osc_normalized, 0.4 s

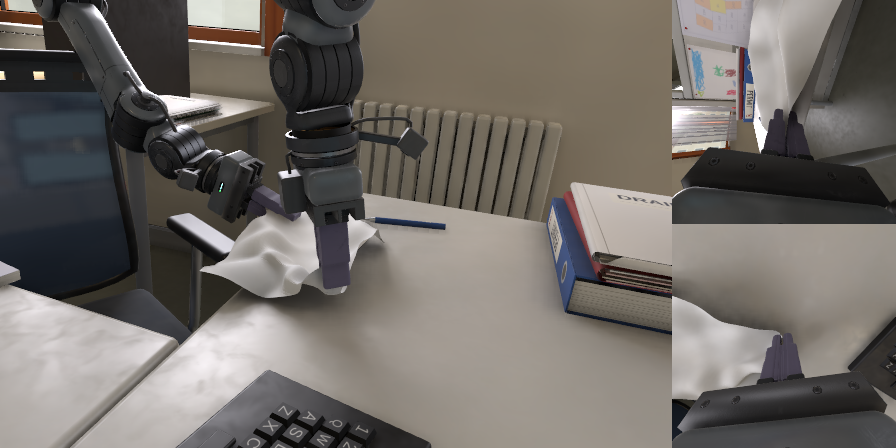R 528 -65 49, 15 3 -99, 43 -90 4, 2. L 415 151 20, 93 -14 -34, -34 5 -94, 6. Base. Camera 608 -538 291, -16 92 -36, 98 20 7

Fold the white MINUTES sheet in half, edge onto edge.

[0.156, -0.065, -0.129, 0.115, -0.075, 0.013, 1.00, 0.173, -0.071, 0.012, 0.000, 0.000, 0.000, 1.00, 0.000, 0.000, 0.000]
